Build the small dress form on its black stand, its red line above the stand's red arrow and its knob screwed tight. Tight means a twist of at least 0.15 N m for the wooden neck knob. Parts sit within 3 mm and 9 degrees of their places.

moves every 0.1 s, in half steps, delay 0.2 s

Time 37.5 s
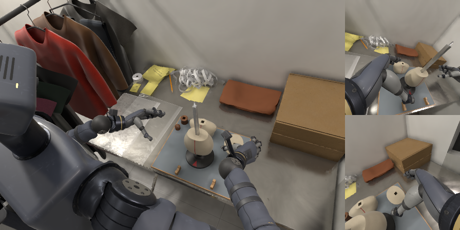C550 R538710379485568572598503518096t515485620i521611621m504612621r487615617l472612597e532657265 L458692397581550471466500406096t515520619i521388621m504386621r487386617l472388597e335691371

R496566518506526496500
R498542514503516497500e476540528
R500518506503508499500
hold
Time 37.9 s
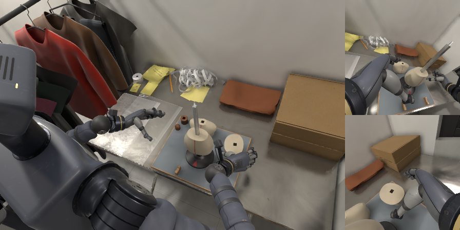C550 R538728382503565576600500496096t515481618i521613620m504614621r487615617l472612597e524672272 L458692397581550471466500406096t515520619i521388621m504386621r487386617l472388597e335691371

hold
hold
R501508511
R501518523
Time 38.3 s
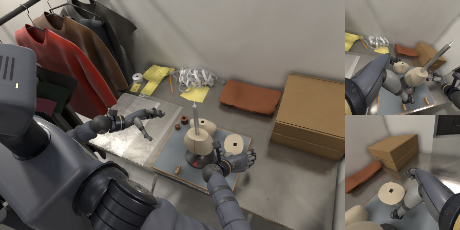C550 R538728382504564577600500494096t515481618i521613620m504614621r487615617l472612597e523672273 L458692397581550471466500406096t515520619i521388621m504386621r487386617l472388597e335691371

R500532538
R501540549
R502538547
R502530539e474528536
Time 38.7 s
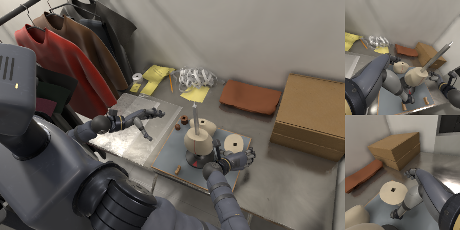C550 R538733388504564577600500495096t515481618i521613620m504614621r487615617l472612597e520677280 L458692397581550471466500406096t515520619i521388621m504386621r487386617l472388597e335691371

R501520523e478522522
R500512513e487512513
Re496504505
hold
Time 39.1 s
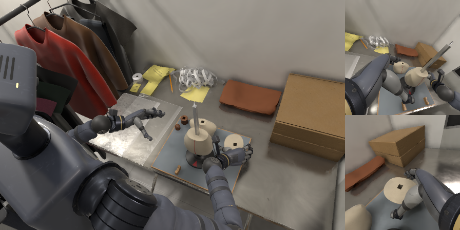C550 R539739396504564576600500495096t515481618i521613620m504614621r487615617l472612597e516681286 L458692397581550471466500406096t515520619i521388621m504386621r487386617l472388597e335691371

hold
R500500500t500502502i500496503m500496503r500495503l500496503
Rt500503502i500495503m500495503
Rt500503503i500493504m500494503r500494503l500496503
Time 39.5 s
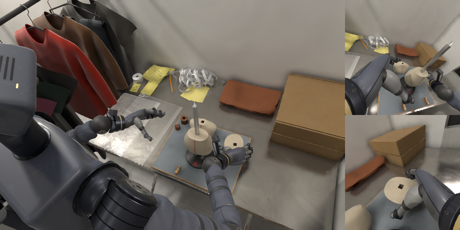C550 R539739396504564576600500495096t515481619i521613620m504614622r487614618l472611597e516682286 L458692397581550471466500406096t515520619i521388621m504386621r487386617l472388597e335691371

Rt500504502i500492503m500494502r500494502l500496503
Rt500504502m500494501r500494501l500494504
Rt500507503m500495501
Rt500505502i500497501m500494500r500494500l500496502
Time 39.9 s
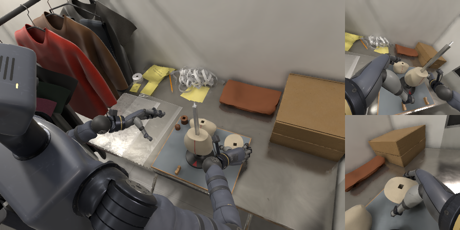C550 R539739396504564576600500495096t515486622i521604625m504605625r488605621l472604602e516682286 L458692397581550471466500406096t515520619i521388621m504386621r487386617l472388597e335691371

Ri500493500m500494500r500494500l500497502
Rt500499499m500495500r500494500
Rt500498499i500498500m500495500r500494500l500501500
Ri500503500m500495500r500494500l501500500
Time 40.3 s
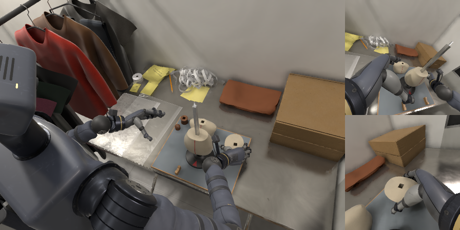C550 R539739396504564576600500495093t515489624i521597625m504599625r488599621l472601604e516682286 L458692397581550471466500406096t515520619i521388621m504386621r487386617l472388597e335691371

Rt500498499m500495500r500494500l500497502
Ri500502500m500495500r500494500l500496502
Rt500499500m500495500r500494500
Rt500498499m500495500r500494500l500498501
